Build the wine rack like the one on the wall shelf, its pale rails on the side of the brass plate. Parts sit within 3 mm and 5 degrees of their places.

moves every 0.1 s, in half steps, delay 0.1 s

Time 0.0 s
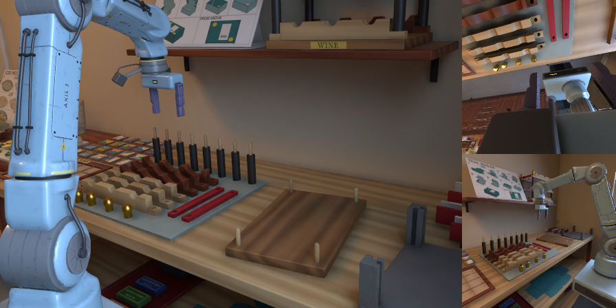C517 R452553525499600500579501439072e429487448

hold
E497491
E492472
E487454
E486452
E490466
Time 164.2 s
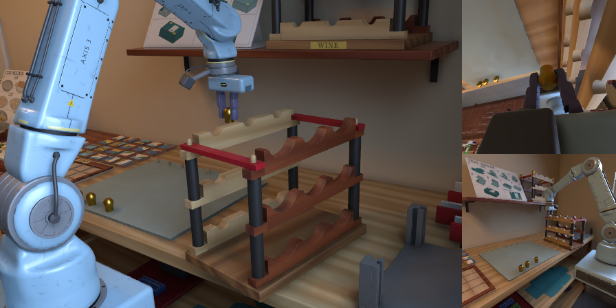C517 R496553507500600500574500432024e452472445

R595454477500504500500
R596464472500504500500
R597472470
R600482466500502500500
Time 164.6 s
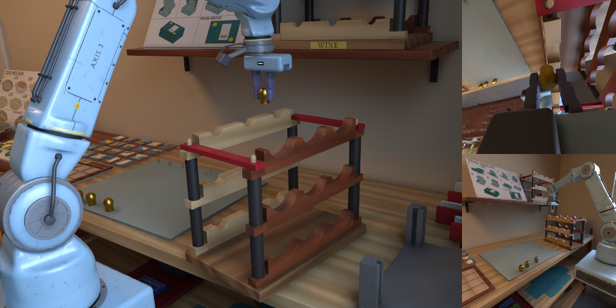C517 R517543503499600500572500430024e461475446

R599494460500504500500
R597508456
R594516454501504498500
R591524451
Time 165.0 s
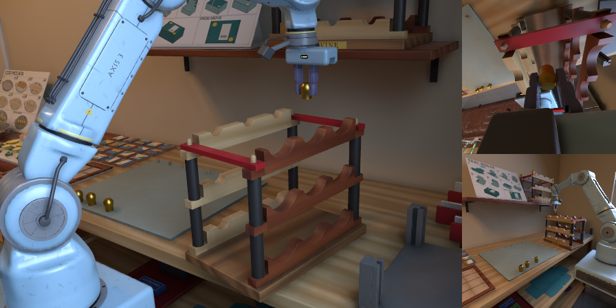C517 R539541494499600500570501429024e473482446

R586526451
R565522463500502500500
R545516475
R521508488498502499500
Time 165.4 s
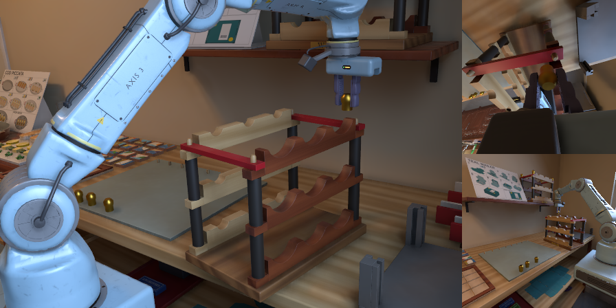C517 R557547484499600500569501428024e486491445

R505500496
hold
hold
R499506502503500500500
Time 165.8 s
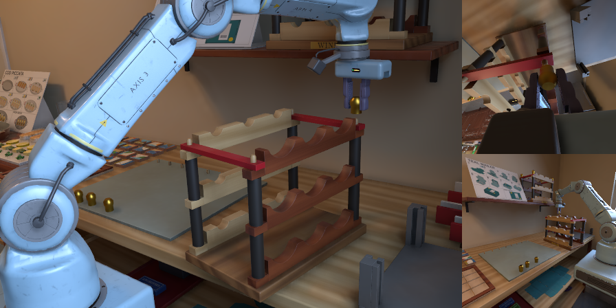C517 R560548483500600500568500427024e487493445

R498514503
R499516502503500500500
R500516500
R501518498
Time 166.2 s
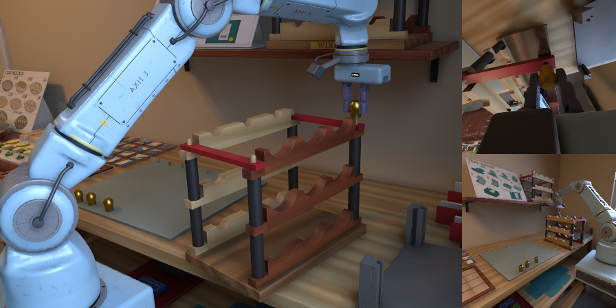C517 R560550483500600501568501427024e487492445

R500518500
R499510502
hold
R500502500
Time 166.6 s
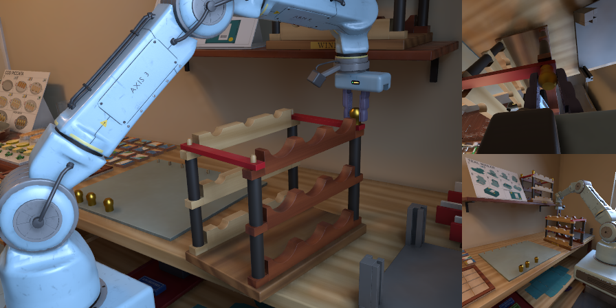C517 R560553483500600502568501427024e488492445

hold
R500502500500500500512
hold
hold
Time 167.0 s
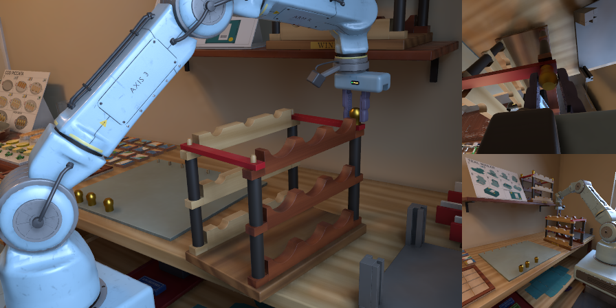C517 R560554483500600502568501427031e488492445

hold
R500496500
R496484502
R492470504
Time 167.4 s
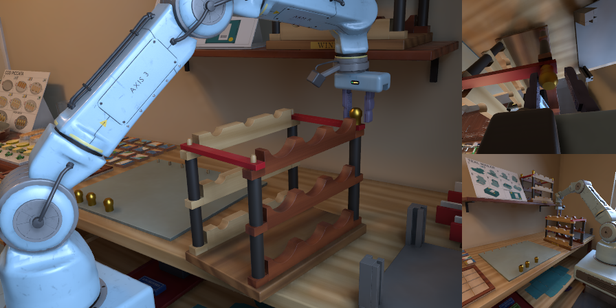C517 R559553483500600502568501427037e488492445

R485464507
R478466507500498500500
R466472510
R452474515500498500500
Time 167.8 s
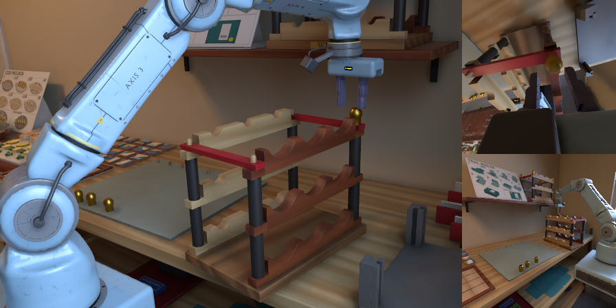C517 R556546485500600502569501427037e485490444

R435478523500498500500
R420482527500498500500
R410488530500496500500
R405496531
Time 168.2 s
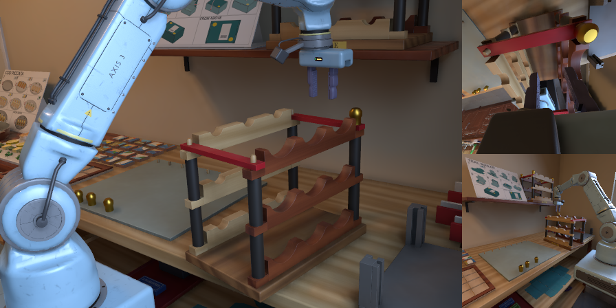C517 R540541490500600502570501429037e474482444

R403504534499498502500
R403508534499496502500
R403514534
R404518532500498500500
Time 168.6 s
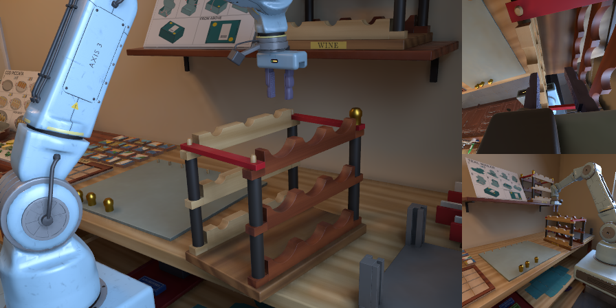C517 R518542497500600502572501430037e460474443

R405522533500496500500
R405528533
R406532532500498500500
R406534532500496500500
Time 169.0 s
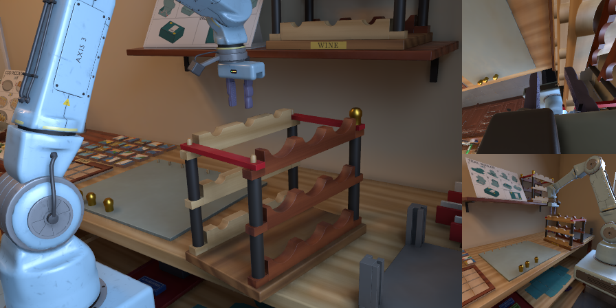C517 R497548504500600501573501432037e450470442

R409536531
R409542531499498502500
R412544528500496500500
R412546528500496500500
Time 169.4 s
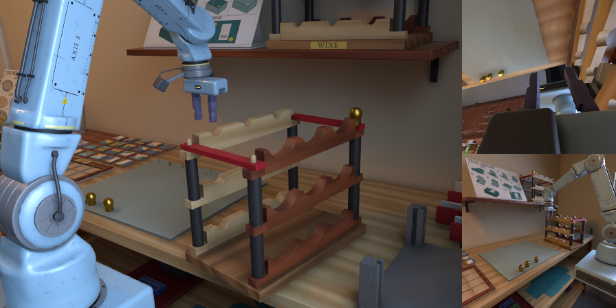C517 R477557511500600501574501433037e444469444

R413548526
R414552528500498500500
R414556525500496500500
R418556523502496501500
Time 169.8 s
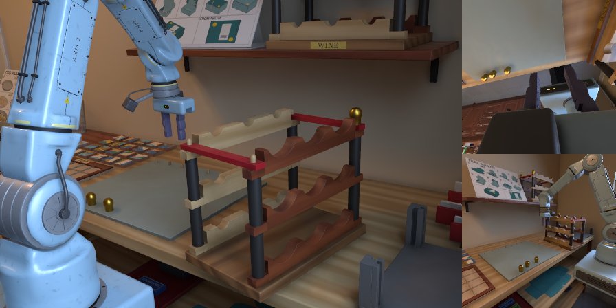C517 R457568516500600501576500435037e440470450

R418558523502496501500
R418560523
R417562520499498502500e487522552
R421560518499496502500e485526553
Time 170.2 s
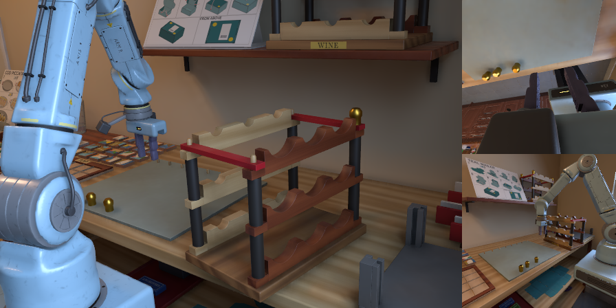C517 R439581521500600501577501437037e437473459

R420564517500496500500e475530556
R418566518
R422564516500498500500
R429560514500496500500
